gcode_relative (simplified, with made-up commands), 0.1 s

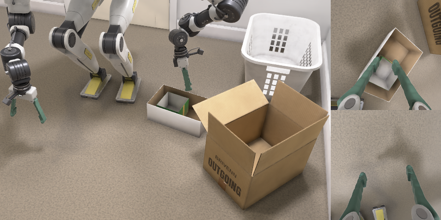R 499 -208 192, 0 -12 -99, 0 -99 12, 124. L 119 445 176, 14 25 -96, 97 16 19, 40. Camera 1455 588 1176, -74 -14 -66, -19 98 0

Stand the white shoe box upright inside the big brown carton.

T2 G91 G1 X-3.1 Y7.6 Z-1.4 A0.7 B-0.1 C-3.8 S40.0
